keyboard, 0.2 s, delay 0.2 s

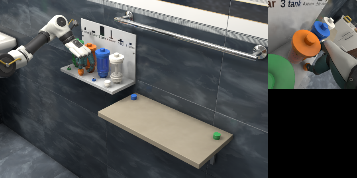R -209 658 1468, 6 100 7, 89 -2 -45, 33, tips 15 23 124, 24 71 125, 7 71 125, -10 40 66, -21 39 59. Base. Camera 760, 1 46 89, 100 -2 0

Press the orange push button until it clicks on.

> a1 f2
